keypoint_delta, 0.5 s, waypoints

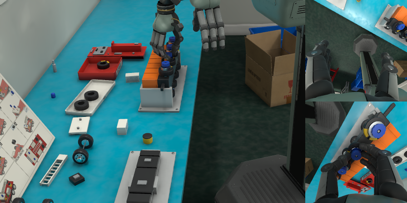R 9 650 1512, -1 100 0, -84 -1 -55, 24, tips 0 -21 145, 23 17 146, 0 21 147, -23 17 146. L 112 490 1247, 0 100 0, -24 0 97, 126, tips 0 76 145, 23 -74 147, 0 -74 147, -23 -74 147. Base. Camera 808, -3 49 87, 100 7 0

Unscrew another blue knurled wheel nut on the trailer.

R499500501464500501536501497t500515494i500491497m500487497r500491498 L500500500500500500500500500 B500500500
